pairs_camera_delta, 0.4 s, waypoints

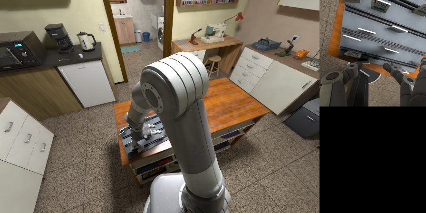R -108 232 793, 5 65 76, 74 -53 41, 58, tips 0 -42 176, 30 125 156, 0 39 178, -30 125 157. Camera 833, 0 -68 -73

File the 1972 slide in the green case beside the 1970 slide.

position x=-20 y=+23 z=-13 rotation rx=-0.4 ry=-0.2 rz=-0.3 thumb thumb_x=+0 thumb_y=+0 thumb_z=+0 index index_x=+0 index_y=+0 index_z=+0 middle middle_x=+0 middle_y=+0 middle_z=+0 ring ring_x=+0 ring_y=+0 ring_z=+0
